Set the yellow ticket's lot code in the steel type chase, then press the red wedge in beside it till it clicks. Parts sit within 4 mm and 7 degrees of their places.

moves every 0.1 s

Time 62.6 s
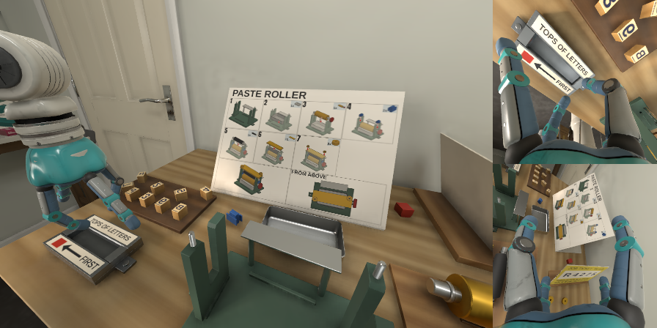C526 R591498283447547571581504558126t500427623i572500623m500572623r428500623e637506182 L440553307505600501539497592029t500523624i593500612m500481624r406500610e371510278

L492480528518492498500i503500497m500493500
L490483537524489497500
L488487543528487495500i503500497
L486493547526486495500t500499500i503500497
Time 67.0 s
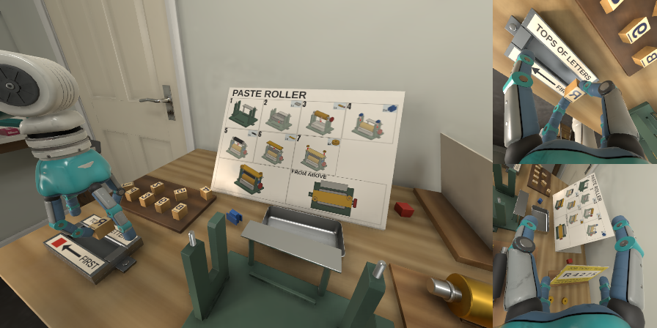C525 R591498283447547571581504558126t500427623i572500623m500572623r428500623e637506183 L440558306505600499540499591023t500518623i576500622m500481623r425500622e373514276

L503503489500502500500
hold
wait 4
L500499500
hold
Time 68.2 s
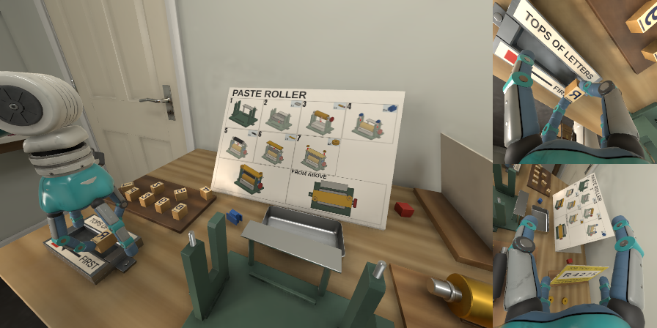C526 R591498283447547571581504558126t500427623i572500623m500572623r428500623e637506182 L441564305504600499542499591023t500518623i576500622m500481623r425500622e373517274

L501513499
L501509499
L501506499
hold
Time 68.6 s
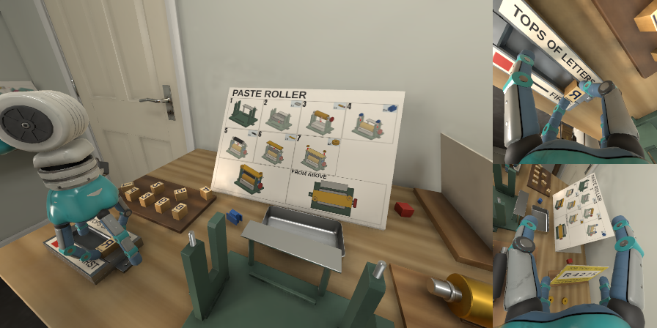C525 R591498283447547571581504558126t500427623i572500623m500572623r428500623e637506182 L441568305504600499542499591023t500518623i576500622m500481623r425500622e374519273

L500500499
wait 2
L500499499t500496498m500506498
Lt500499500m500501500
Lt500502500m500498500
Lt500503500m500497500
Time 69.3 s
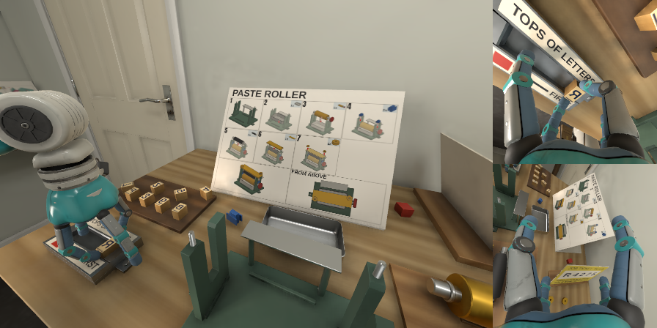C525 R591498283447547571581504558126t500427623i572500623m500572623r428500623e637506182 L441568304504600499542499591026t500519624i576500622m500480624r425500622e374519273

L500499500t500504500m500496500
L500498500t500505500i506500497m500495500r494500497
L500492500i513500493m500496500r489500494
L500486500i514500492m500499500r485500491
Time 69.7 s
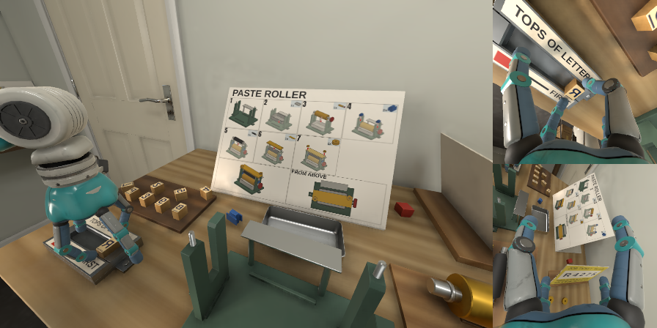C526 R591498283447547571581504558126t500427623i572500623m500572623r428500623e637506182 L441566304504600499542499591035t500524624i583500618m500475623r418500618e374518274

L502483503i513500492r486500491
L506483507500501500500t500499500i509500493r489500493
L513487515500503500500i507500494r493500495
L520493523500505501500r496500497e520500527
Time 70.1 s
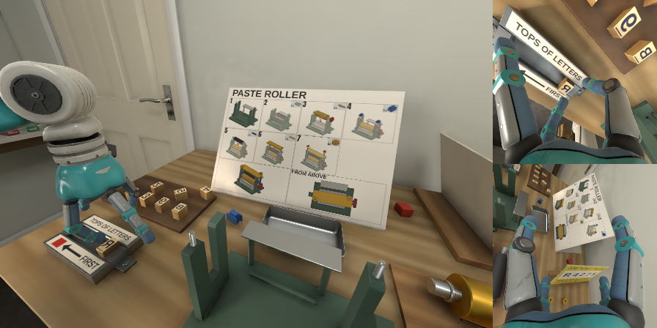C525 R591498283447547571581504558126t500427623i572500623m500572623r428500623e637506183 L445560309504600499545499589034t500524624i594500610m500476623r405500610e377517279

L525497529500507501500e526497533
L528499534500508501500e531499533
L530499537501509501500
L532499538501510501500
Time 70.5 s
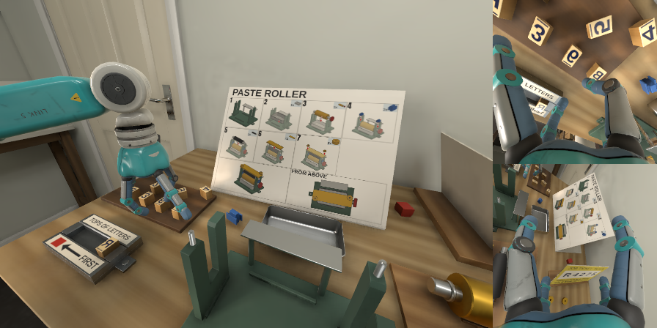C526 R591498283447547571581504558126t500427623i572500623m500572623r428500623e637505182 L456560322502600498554500584034t500523624i596500609m500476623r404500609e390517293

L532499537501510501500
L531499537501510501500
L531499536501509501500
L528501532501507501500
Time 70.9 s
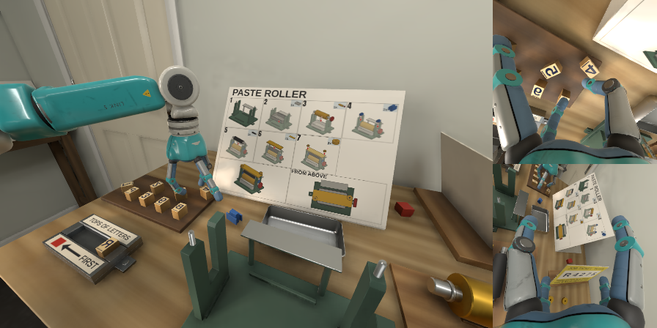C526 R591498283447547571581504558126t500427623i572500623m500572623r428500623e637505182 L470560339500600499566501575034t500523624i596500609m500476623r404500609e407515304

L520506524501505500500
L511510514501503500500
L505506506
hold
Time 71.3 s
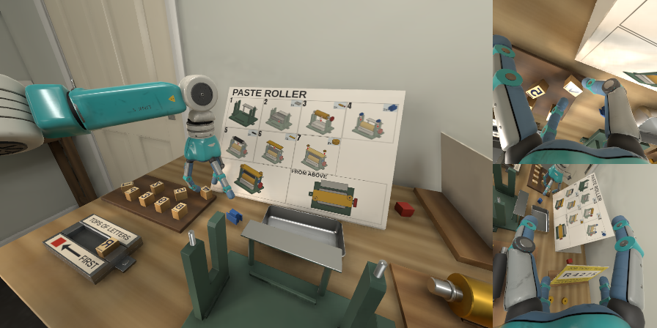C526 R591498283447547571581504558126t500427623i572500623m500572623r428500623e637505182 L476563347500600499570501572034t500523624i596500609m500476623r404500609e416514307

hold
L499499499
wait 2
L498502497
L497505495
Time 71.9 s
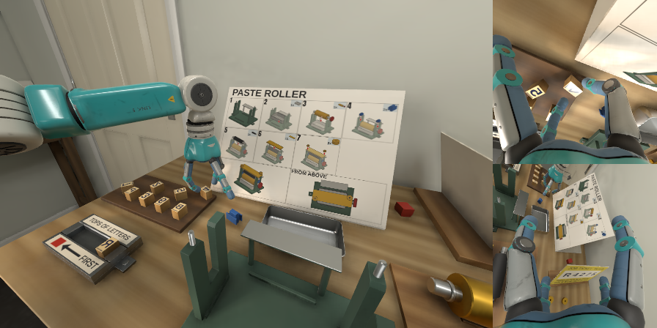C526 R591498283447547571581504558126t500427623i572500623m500572623r428500623e637505182 L476564346500600500570500572034t500523624i596500609m500476623r404500609e416514307

L497507496
L499506498
L500506499
L500505499
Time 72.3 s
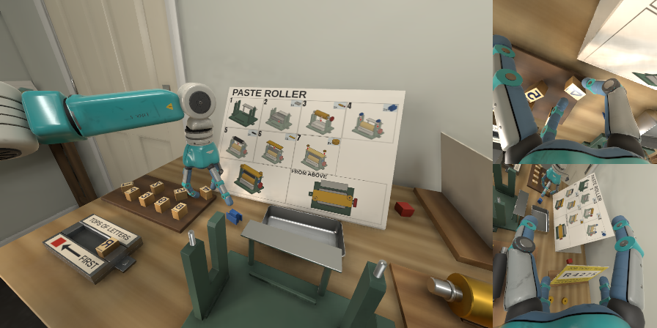C526 R591498283447547571581504558126t500427623i572500623m500572623r428500623e637505182 L475567345500600500570500572034t500523624i596500609m500476623r404500609e415516306

hold
L500500500
hold
hold
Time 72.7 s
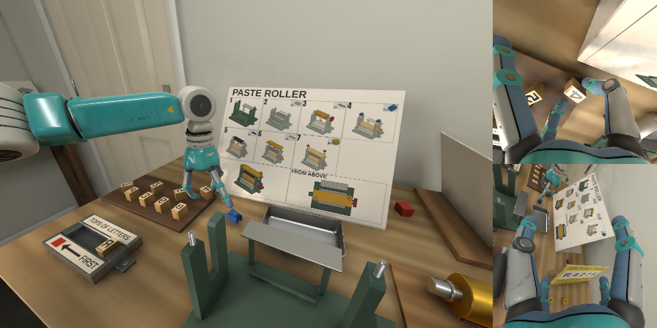C526 R591498283447547571581504558126t500427623i572500623m500572623r428500623e637505182 L475568345500600500570500572034t500523624i596500609m500476623r404500609e415516306

L499498499t500495500m500505500
Lt500494500m500506500
Lt500494500
Lt500494500m500506500
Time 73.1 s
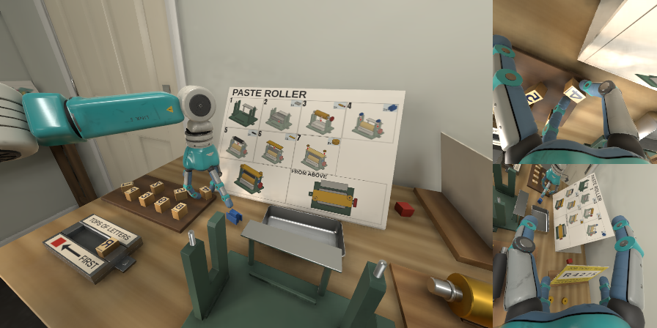C526 R591498283447547571581504558126t500427623i572500623m500572623r428500623e637505182 L475568345500600500570500572023t500518624i596500609m500481624r404500609e415516306

Lt500494500m500506500
Lt500494500m500506500
Lt500494499m500506499
Lt500497498m500505498
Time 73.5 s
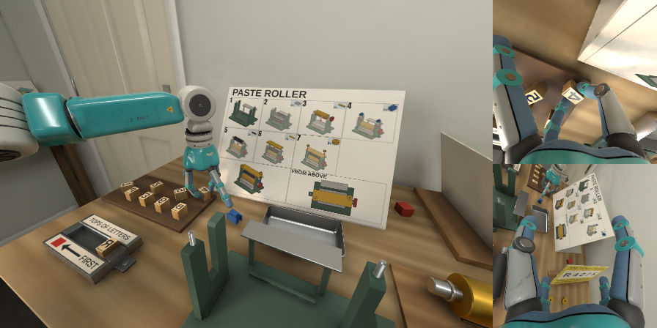C526 R591498283447547571581504558126t500427623i572500623m500572623r428500623e637505182 L475568345500600500570500572015t500513624i596500609m500485624r404500609e415516306

Lt500494496i497500503m500510495r502500501
Lt500493495i495500504m500512493r505500504
L500498499i495500504m500511494r505500504
L500493499t500492496i495500504r505500504
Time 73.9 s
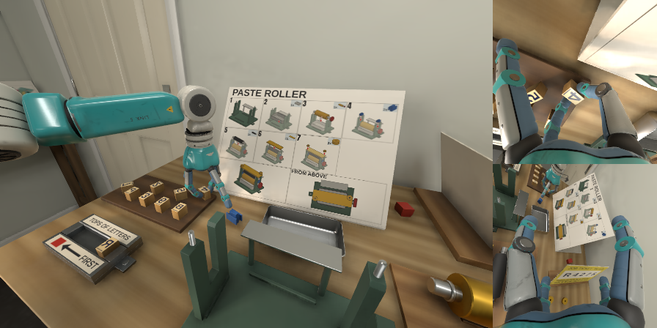C526 R591498283447547571581504558126t500427623i572500623m500572623r428500623e637505182 L475568345500600500570500572013t500513623i591500612m500486623r408500612e415516306

L500486500t500492497i495500504r505500504
L500482500501497500500i495500504r505500504
L500482500501492500500i494500504m500511495r506500504
L500485499500481500500i494500504r506500504e502502499
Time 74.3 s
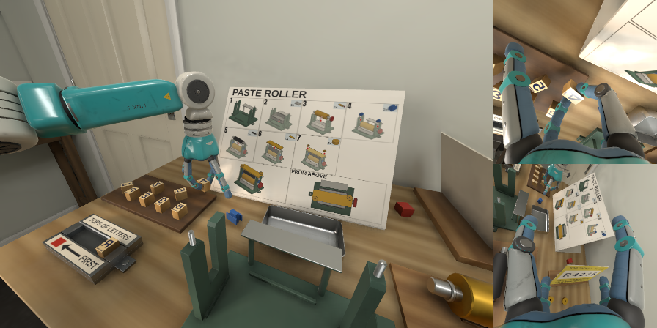C526 R591498283447547571581504558126t500427623i572500623m500572623r428500623e637505182 L475561345500600501563500578013t500513624i586500617m500486623r414500617e414514307

L500488497500470500500e503506497
L499492495500464500500i495500503r505500503e500504498
L498494494500462501500e497499500
L498496493500460501500e494495501
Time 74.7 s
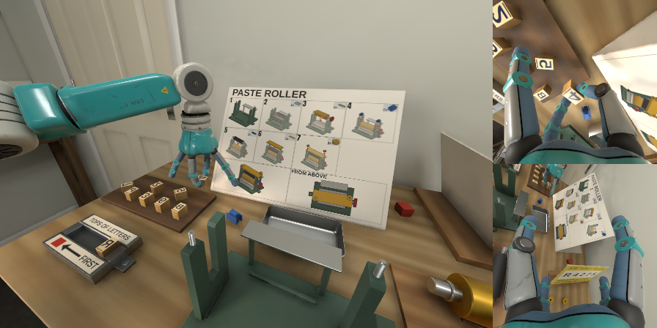C526 R591498283447547571581504558126t500427623i572500623m500572623r428500623e637506182 L475558343500600500514500599013t500513623i581500620m500486623r419500620e414515306

L499497492500460500500e494497500
L499499491500461500500t500492496i498500501r502500501e494498499
L498500491500464500500e494499499
L498502493500473500500e496502497
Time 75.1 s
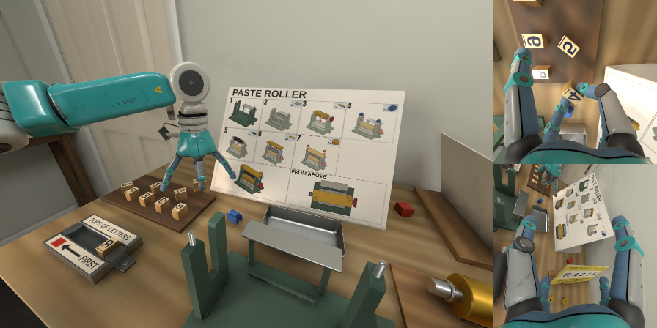C526 R591498283447547571581504558126t500427623i572500623m500572623r428500623e637505182 L474558340500600500460500592013t500513623i579500620m500486623r421500621e412514306

L499505494500482500500
L500509496500490500500
L500514498
L500514499
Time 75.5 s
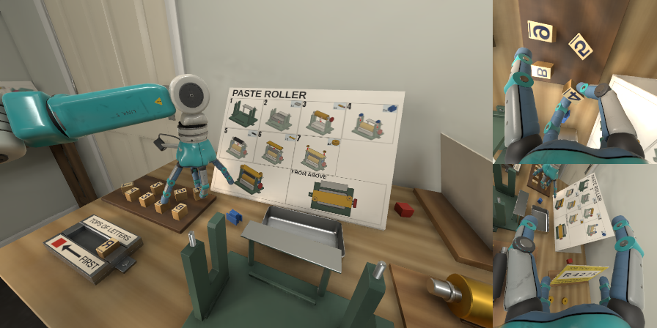C526 R591498283447547571581504558126t500427623i572500623m500572623r428500623e637506182 L474564339500600499449501586013t500513623i579500621m500486623r421500621e411517304

L499511499
L500507500
L500504500
hold
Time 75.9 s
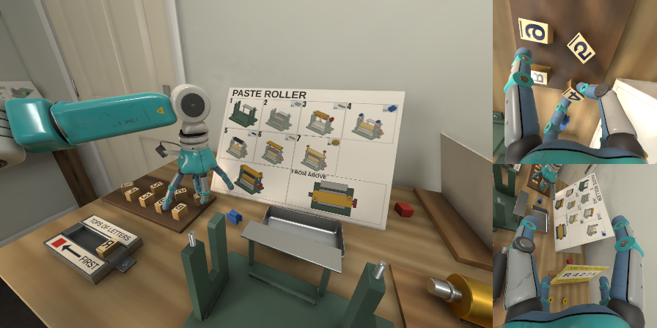C526 R591498283447547571581504558126t500427623i572500623m500572623r428500623e637506182 L474567339500600499449501586013t500513623i579500621m500486623r421500621e412518303

L500500499
hold
hold
L499500500
L499501500
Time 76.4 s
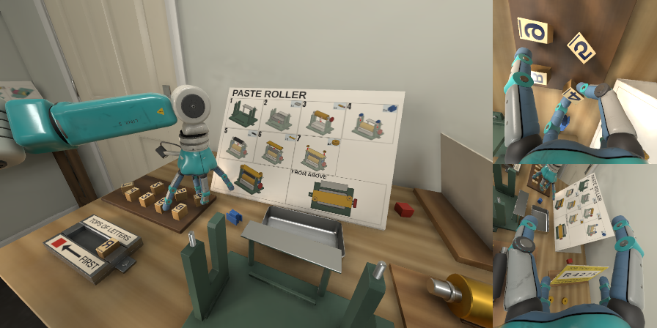C526 R591498283447547571581504558126t500427623i572500623m500572623r428500623e637506182 L474568339500600500449501586013t500513623i579500621m500486623r421500621e412519303

L500501499
hold
hold
hold
Lt500496498m500506498
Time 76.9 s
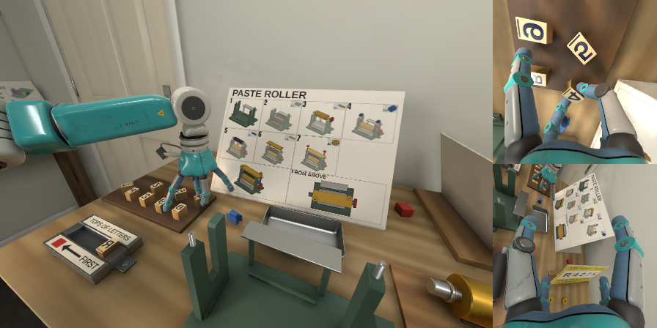C526 R591498283447547571581504558126t500427623i572500623m500572623r428500623e637506182 L474568339500600500449500586013t500513623i579500621m500486623r421500621e412519303

L500497500t500499500m500501500
Lt500502500m500499500
Lt500503500m500498500
L499499499t500504499m500496499
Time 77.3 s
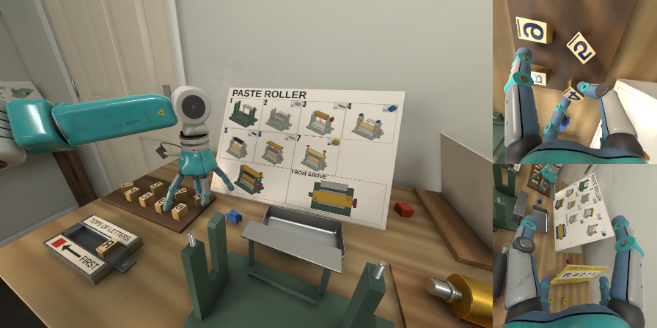C526 R591498283447547571581504558126t500427623i572500623m500572623r428500623e637506182 L474568339500600499449501586017t500515624i579500621m500484624r421500621e412519303

L499498499t500508499i505500497m500492499r495500497
L500492499t500514500i510500494m500487500r490500494
L500486500501502500500i511500493m500489500r487500491
L500487500501511500500t500507500i510500493m500493500
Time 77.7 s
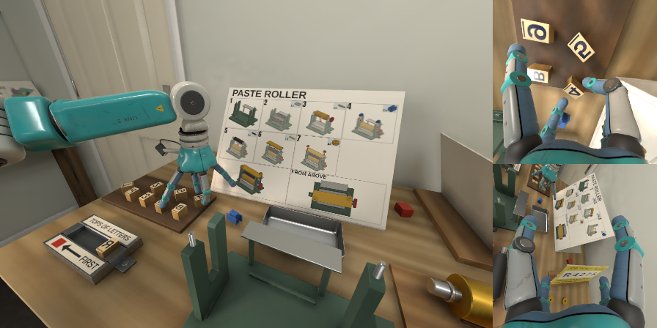C526 R591498283447547571581504558126t500427623i572500623m500572623r428500623e637506182 L474565339500600500450500586039t500527623i587500616m500474623r413500616e411518304

L500490500500521500500i508500494r492500494
L499492500499531500500i507500494r494500495
L499494499499538500500
L500494499500541500500
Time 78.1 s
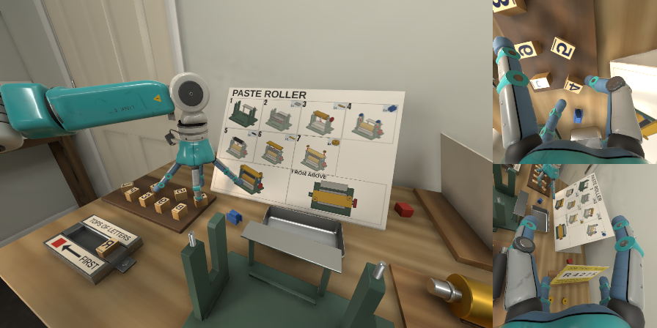C526 R591498283447547571581504558126t500427623i572500623m500572623r428500623e637506182 L474562339500600500491500600044t500529623i594500610m500471623r405500610e410513306

L500495499500542500500i503500497r497500498
L499497499500542499500
L499499499500541499500i503500497r497500497
L499501499500540500500i503500497r499500499
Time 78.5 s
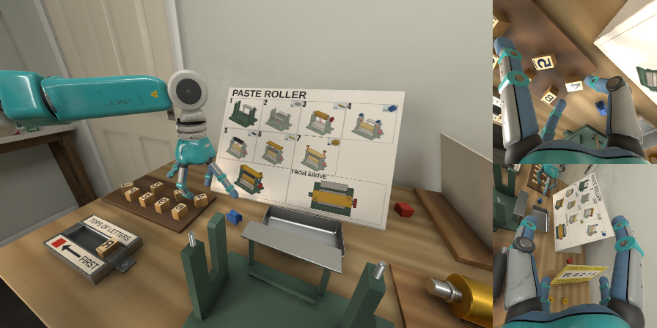C526 R591498283447547571581504558126t500427623i572500623m500572623r428500623e637506182 L474561339500600500544500590044t500529623i594500611m500471623r404500609e409509308

L499502499500537500500
L500504500499530500500
L500505500500522500500
L500503499500512499500
